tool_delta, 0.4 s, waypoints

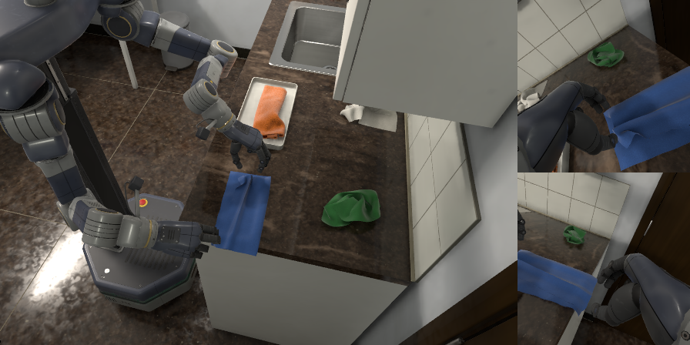R -103 774 410, 39 87 31, 92 -34 -21, 34, tips 15 22 124, 24 71 125, 6 71 125, -10 40 66, -22 39 60. L 2 784 642, 9 98 -16, -98 12 16, 44, tips 15 -17 125, 24 -77 126, 6 -76 126, -10 -40 66, -21 -39 59. Base. Camera 1761, 3 79 62, 100 -3 0

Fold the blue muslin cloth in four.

R500500500500500500501t500500500i500499500r500500500l500500500 L505491522489485494507t500504500i500497500m500496500r500500500l501500500 B500500500
